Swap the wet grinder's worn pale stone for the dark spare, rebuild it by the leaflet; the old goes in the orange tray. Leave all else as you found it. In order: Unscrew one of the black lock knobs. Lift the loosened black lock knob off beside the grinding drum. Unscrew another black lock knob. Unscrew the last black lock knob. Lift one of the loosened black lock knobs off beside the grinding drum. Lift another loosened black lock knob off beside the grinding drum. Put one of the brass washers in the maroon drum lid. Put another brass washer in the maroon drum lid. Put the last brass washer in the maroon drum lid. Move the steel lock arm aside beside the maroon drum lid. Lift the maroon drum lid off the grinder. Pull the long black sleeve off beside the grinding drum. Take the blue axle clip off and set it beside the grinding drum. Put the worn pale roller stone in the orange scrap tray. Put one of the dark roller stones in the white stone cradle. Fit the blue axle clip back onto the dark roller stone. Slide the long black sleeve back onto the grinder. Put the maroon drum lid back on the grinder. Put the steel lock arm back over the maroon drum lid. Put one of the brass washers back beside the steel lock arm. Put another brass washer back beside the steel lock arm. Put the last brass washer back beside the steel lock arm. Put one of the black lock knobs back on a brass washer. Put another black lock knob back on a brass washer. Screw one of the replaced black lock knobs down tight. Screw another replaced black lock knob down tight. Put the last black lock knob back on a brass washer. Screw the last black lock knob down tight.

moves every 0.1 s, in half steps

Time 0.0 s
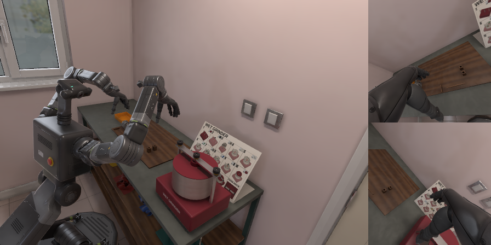C525 R483607486500600500556500583096t515488623i521606624m504606625r487607622l472604602e454608408 L411624540500600500444500417096t515512623i521394624m504394625r487393622l472396602e334586568

R497498501 L497498501
R497494501 L498494499
R496484498e497488497 L496486498e506494500
R495472496501500498500e495474491 L494474498501500498500e506486500
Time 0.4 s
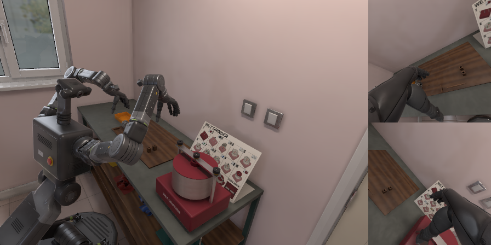C525 R483604486500600500556500583096t515488623i521606624m504606625r487607622l472604602e454606408 L411622540500600500444500417096t515512623i521394624m504394625r487393622l472396602e334586568

R494462498e494462489 L494464498e503474497
R494456498e493454491 L494456498e502468494
R496448498e490446494 L498448499e503464493
R497448501e492446494 L497450501e501464492
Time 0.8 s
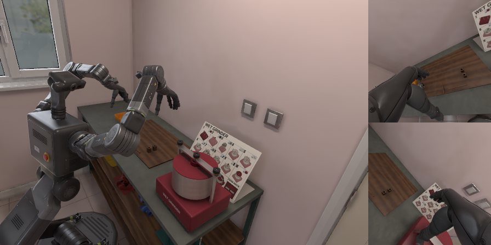C525 R482594485501600500556499583096t515488623i521606624m504606625r487607622l472604602e452596407 L410612539501600500444500417096t515512623i521394624m504394625r487393622l472396602e334579567

R499450502e492448494 L499452502e499462491
R499456502e494452493 L499456502e499462491
R497458501e494454493 L497458501e500464494
R497460501e496456494 L497460501e499462493
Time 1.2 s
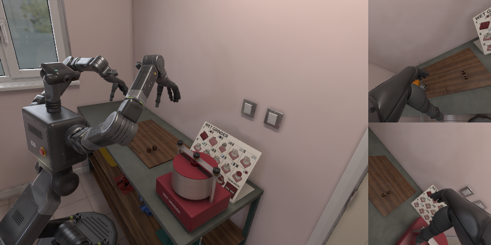C525 R482584485501600500556499583096t515488623i521606624m504606625r487607622l472604602e450584406 L410602539500600500444500417096t515512623i521394624m504394625r487393622l472396602e333571566

R498460504e496456494 L499460502e499462493
R498458504e495454496 L498458504e500462494
R498460504e497456497 L498460504e500464494
R498460504e497458497 L498462504e500464494
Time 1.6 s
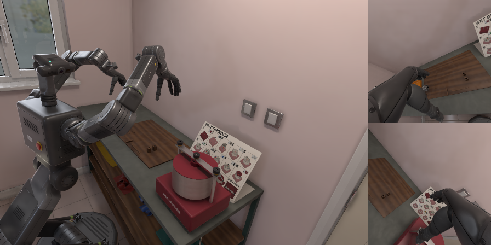C525 R482576485501600500556500583096t515488623i521606624m504606625r487607622l472604602e449573405 L410594540500600500444500417096t515512623i521394624m504394625r487393622l472396602e333563565

R501460503e497458497 L499462502e502464494
R499458502e499458497 L499462502e502464496
R498462504e499460497 L498462504e502464496
R498460504e499458497 L498460504e502464496
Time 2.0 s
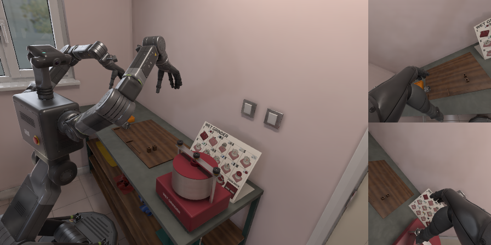C525 R483567486501600500556499583096t515488623i521606624m504606625r487607622l472604602e448564405 L411585540501600500444501417096t515512623i521394624m504394625r487393622l472396602e332555564

R498460504e501458498 L498462504e503464497
R498458504e501458498 L498460504e503462497
R498458504e500458500 L498458504e503462497
R498460504e500460500 L499460502e505464498
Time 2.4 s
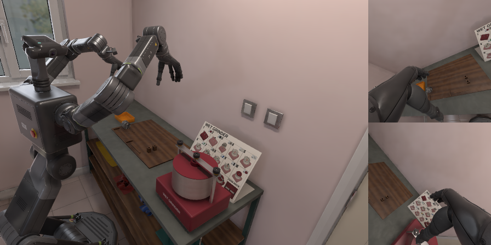C525 R483559486501600500556499583096t515488623i521606624m504606625r487607622l472604602e448554404 L411576540500600500444500417096t515512623i521394624m504394625r487393622l472396602e332547564

R499464502e503464499 L499466502e506466500
R499474502499500502500e506472496 L499474502e506470502
R498488504 L499486502499500502500e506484502
hold
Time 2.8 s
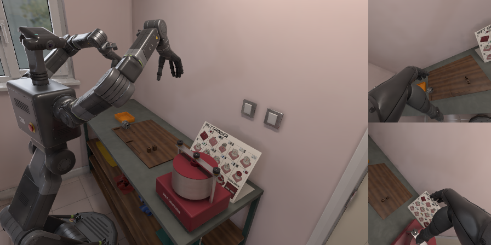C525 R483554486500600500556500583096t515488623i521606624m504606625r487607622l472604602e449547404 L411572540500600500444500417096t515512623i521394624m504394625r487393622l472396602e333541564

hold
hold
L496496500
hold
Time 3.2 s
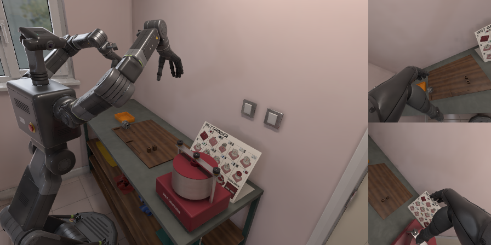C525 R483554486500600500556500583096t515488623i521606624m504606625r487607622l472604602e449548404 L411572540500600500444500417096t515512623i521394624m504394625r487393622l472396602e333541564

R497496501 B499498499
B497491497
B495480493
B492469489
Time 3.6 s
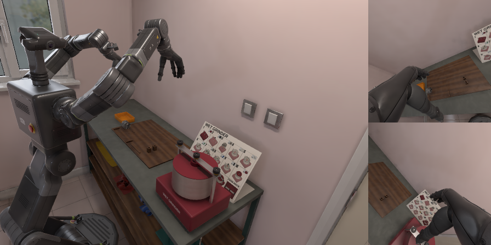C525 R486554481500600499558500582096t515488623i521606624m504606625r487607622l472604602e451548400 L414572536500600499443500418096t515512623i521394624m504394625r487393622l472396602e337541561

B488460485
B486455483
B486452482
B486453483
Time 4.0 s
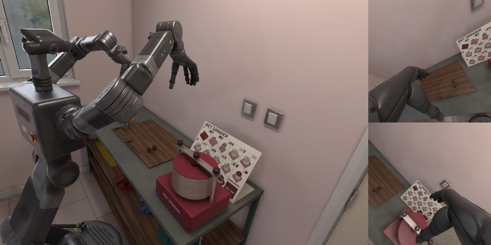C525 R501555455499600500562500579096t515488623i521606624m504606625r487607622l472604602e460548379 L433572513499600500439500421096t515512623i521394624m504394625r487393622l472396602e354541545

B487456484
B489461486
B492470489
B494480492
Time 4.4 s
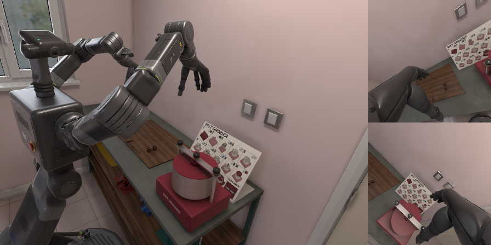C525 R509554438500600500565500576096t515488623i521606624m504606625r487607622l472604602e466547360 L443572499500600500436500423096t515512623i521394624m504394625r487393622l472396602e367541532

B497491496
R494496508 B499494498
B499487496
B497477493
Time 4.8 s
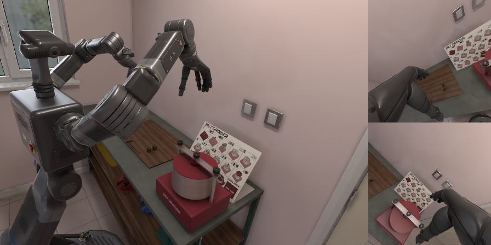C525 R511553434500600499566500575096t515488623i521606624m504606625r487607622l472604602e468547355 L446572496500600499435500424096t515512623i521394624m504394625r487393622l472396602e371541528

B494467489
R515504480502500501500 B493458486
B492454485
R497498497 B492451484
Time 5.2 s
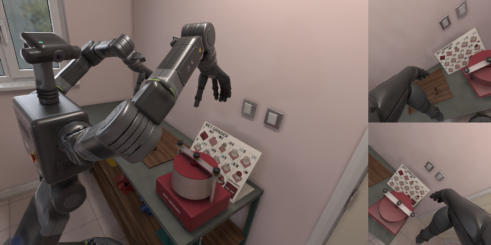C525 R525555410500600500569500572096t515488623i521606624m504606625r487607622l472604602e476548338 L463572475499600500431500427096t515512623i521394624m504394625r487393622l472396602e387541514

B492453484
B492456485
B493462487
B495470490
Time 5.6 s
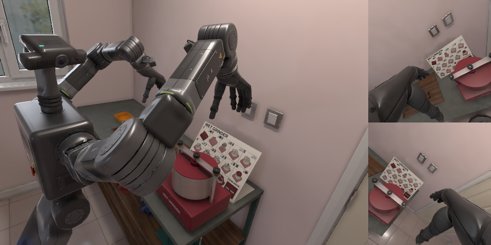C525 R535554389500600500572500569096t515488623i521606624m504606625r487607622l472604602e484547318 L475572457500600500428500430096t515512623i521394624m504394625r487393622l472396602e402541499

B497479493
B498489497
B499494498
B500489497
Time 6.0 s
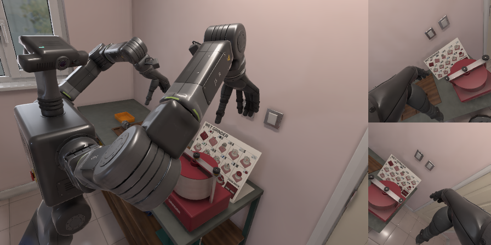C525 R537554385500600500573500569096t515488623i521606624m504606625r487607622l472604602e486547312 L478572453500600500428500431096t515512623i521394624m504394625r487393622l472396602e407541494

B499478493
B498468490
B498459487
B497454486
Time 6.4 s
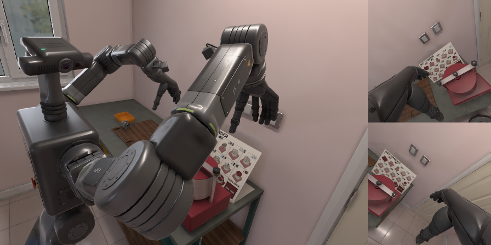C525 R547554368500600500575500566096t515488623i521606624m504606625r487607622l472604602e492548299 L490572438500600500425500434096t515512623i521394624m504394625r487393622l472396602e419541482

B497451485
B497452485
B497456485
B497461487
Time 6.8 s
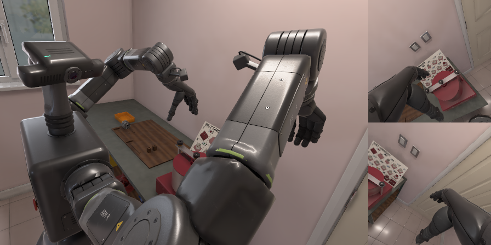C525 R558555345500600500578500563096t515488623i521606624m504606625r487607622l472604602e500547279 L505572418500600500422500437096t515512623i521394624m504394625r487393622l472396602e435541466

B498468490
B499478493
B499488496
hold
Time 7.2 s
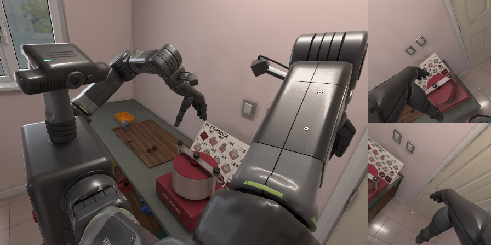C525 R563555335500600500579500561096t515488623i521606624m504606625r487607622l472604602e504547269 L511572409499600500421500438096t515512623i521394624m504394625r487393622l472396602e443541457

hold
hold
hold
hold
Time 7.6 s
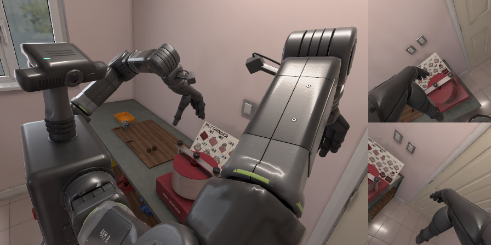C525 R561554337500600500579500561096t515488623i521606624m504606625r487607622l472604602e504547269 L510572411500600500421500438096t515512623i521394624m504394625r487393622l472396602e443541457

hold
hold
hold
hold
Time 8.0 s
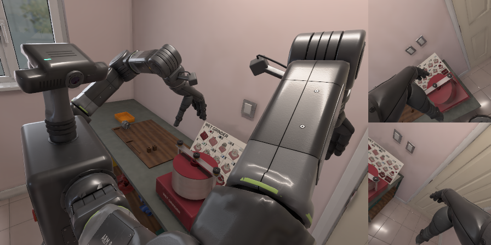C525 R562554336500600500579500561096t515488623i521606624m504606625r487607622l472604602e504548268 L510572409500600500421500438096t515512623i521394624m504394625r487393622l472396602e443541457

hold
hold
Li501500500r500508501l500501501
Li502500500m501500500r500538496l502520507
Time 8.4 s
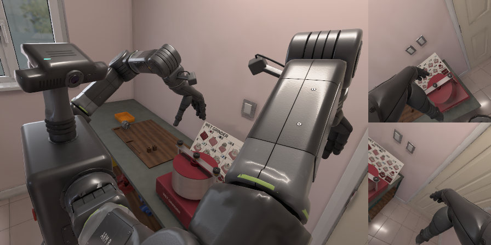C525 R562554336500600500579500561096t515488623i521606624m504606625r487607622l472604602e504548268 L510572410500600500421500438096t515512623i522394624m504394625r488398622l472397603e443541457

Lm502500500r502563471l505552499
Li502500500r502555450l507563472
Lr502528451l505543452
Lr501505472
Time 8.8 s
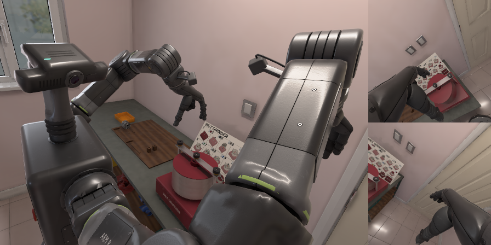C525 R562554336500600500579500561096t515488623i521606624m504606625r487607622l472604602e504548268 L510572410500600500421500438096t515512623i524395624m506394625r489460572l479463571e443541457

Ll500500481
Lr500500497
Lr500500498l501500498
Ri501500500r500492501l500499501
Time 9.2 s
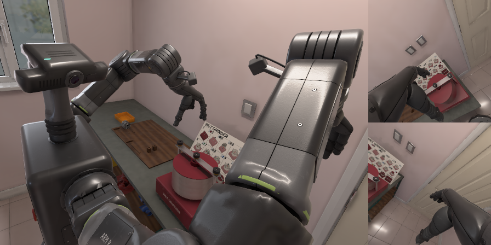C525 R562554336500600500579500561096t515488623i521606624m504606625r487607622l472604602e504548268 L510572410500600500421500438096t515512623i524395624m506394625r490460567l479461560e443541457

Ri502500500m501500500r500462496l502480507
Rm502500500r502437471l505448498
Ri502500500m502500500r502445450l507437471
Rr502472451l505457452
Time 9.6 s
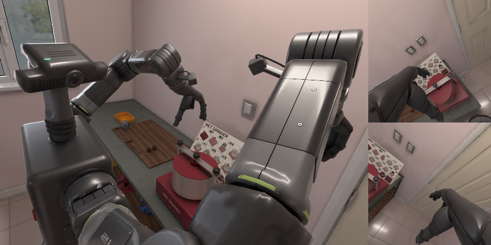C525 R562554336500600500579500561096t515488623i523605624m506606625r489541585l478543590e504548268 L510572410500600500421500438096t515512623i524395624m506394625r490460566l479461560e443541457

Rr501495472
Rl500500481
Rr500501497
Rr500500498
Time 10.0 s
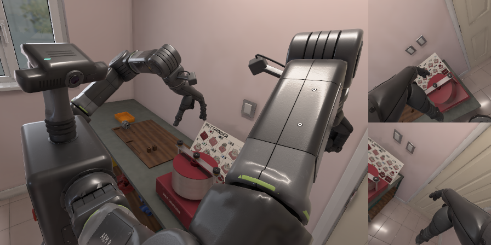C525 R562554336500600500579500561096t515488623i524605624m506606625r490540567l478538560e504548268 L510572410500600500421500438096t515512623i524395624m506394625r490460566l479461560e443541457

L498500499497500501500
L498504495493498501500e499498497
L497508492488496502500
L494510489482496501500e495496502
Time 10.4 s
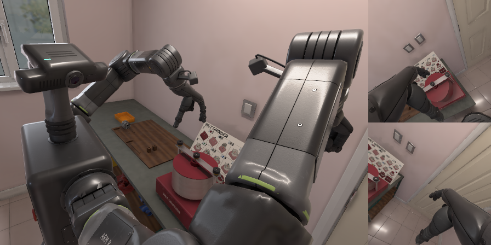C525 R562554336500600500579500561096t515488623i524605624m506606625r490540566l478538560e504548268 L510574408498600494422495437096t515512623i524395624m506394625r490460566l479461560e443541457

L492514484477494504500e490492503
L491516479472490504500e490494503
L491516475467488506500e490496504
L491514470462486508500e489494506
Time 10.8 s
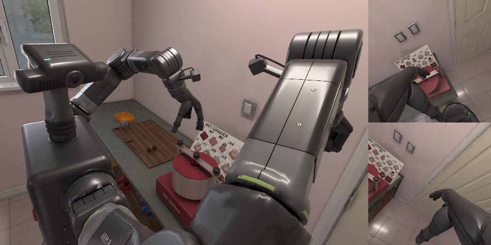C525 R562554336500600500579500561096t515488623i524605624m506606625r490540566l478538560e504548268 L508577401496596471428478435096t515512623i524395624m506394625r490460566l479461560e441540458

L488510465455480510500e486494507
L487508462450474512500e484494508
L489502463447470513500e481494509
L492492462442466515500e481492509
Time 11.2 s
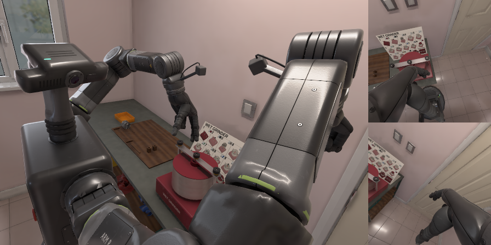C525 R562554336500600500579500561096t515488623i524605624m506606625r490540566l478538560e504548268 L506578392497581441442451435096t515512623i524395624m506394625r490460566l479461560e437538460

L494484461436460519500e478494511
L500474463433454522500e478494512
L508462471430450523500e475496514
L517450481424446527500e472496515
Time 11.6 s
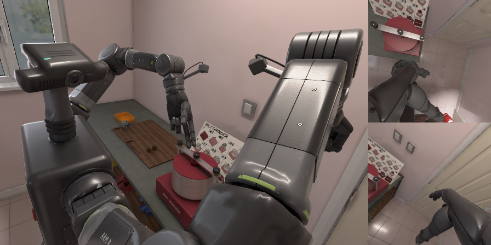C525 R562554336500600500579500561096t515488623i524605624m506606625r490540566l478538560e504548268 L508570382517537409477411460096t515512623i524395624m506394625r490460566l479461560e432537463

L526440495421440530500e472498516
L535432510419436534500e472498516
L544432529416434537500e470498516
L552432552412430540500e468498515
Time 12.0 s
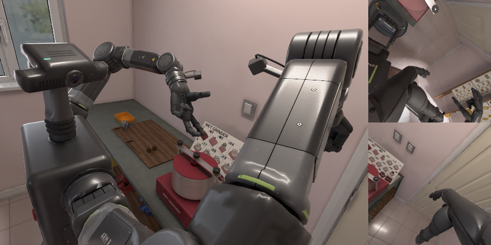C525 R562554336500600500579500561096t515488623i524605624m506606625r490540566l478538560e504548268 L519554386559490420509402519096t515512623i524395624m506394625r490460566l479461560e425536466

L554436574412430542500e468500515
L556444596406428544500e467502517
L554458617405428543500e467502517
L546476631405428543500e468502515
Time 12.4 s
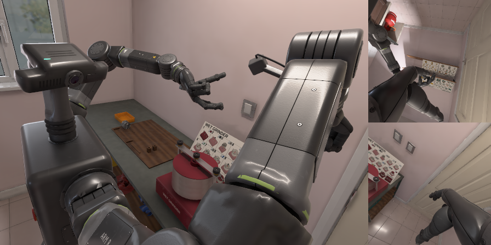C525 R562554336500600500579500561096t515488623i524605624m506606625r490540566l478538560e504548268 L533543410595479478507444583096t515512623i524395624m506394625r490460566l479461560e418536470

L536492644402428544500e466504514
L522510652403428542500
L507526652404430539500
L493544649405430537500
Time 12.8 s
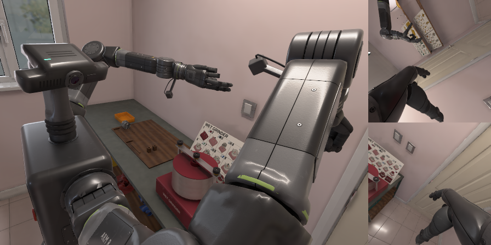C525 R562554336500600500579500561096t515488623i524605624m506606625r490540566l478538560e504548268 L537546441595510530470503595096t515512623i524395624m506394625r490460566l479461560e410537473

L477556642411432533500e467510517
L458558640420434526500e462530534
L441564634432440524500e458550545
L430572618440448525500e456558545
